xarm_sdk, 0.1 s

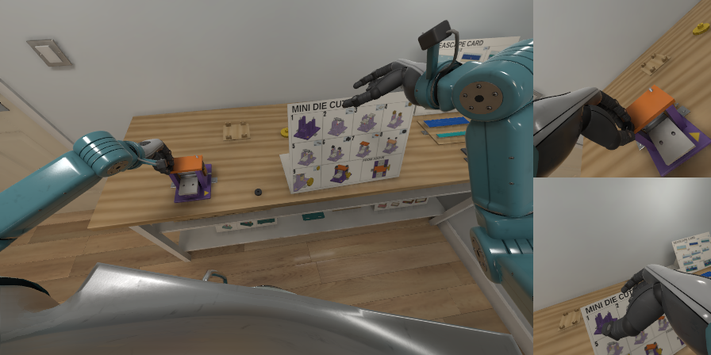R 520 -120 1222, 28 71 -64, 93 -36 0, 44, tips 15 6 124, 15 87 125, 6 44 74. L 426 368 991, 7 -2 -100, -96 -29 -6, 16, tips 15 -31 125, 24 -62 126, 5 -62 125. Base. Camera 109 11 1454, 57 9 -82, 15 -99 0
right.set_servo_cartesian([520.1, -119.7, 1222.1, -179.9, -49.9, 68.7])
right.set_gripper_position(392)
right.move_thumb(15.1, 6.3, 124.5)
right.move_index(14.8, 87.3, 125.5)
right.move_middle(6.1, 43.8, 74.5)
left.set_servo_cartesian([426.3, 368.3, 990.5, -176.6, -2.2, -73.3])
left.set_gripper_position(143)
left.move_thumb(15.2, -30.6, 124.6)
left.move_index(23.8, -61.9, 126.1)
left.move_middle(5.3, -61.7, 124.7)
base.move(0.0, 0.0, 0.0)

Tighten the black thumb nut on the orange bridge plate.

right.set_servo_cartesian([520.2, -119.8, 1222.1, -179.9, -49.8, 68.7])
right.set_gripper_position(394)
right.move_index(14.8, 87.8, 125.5)
right.move_middle(6.1, 44.0, 74.9)
left.set_servo_cartesian([427.0, 368.9, 990.9, -176.6, -2.2, -74.3])
left.set_gripper_position(12)
left.move_thumb(17.8, -58.6, 113.5)
left.move_index(21.3, -44.9, 120.1)
left.move_middle(5.3, -50.7, 119.7)
base.move(0.0, -0.1, 0.0)
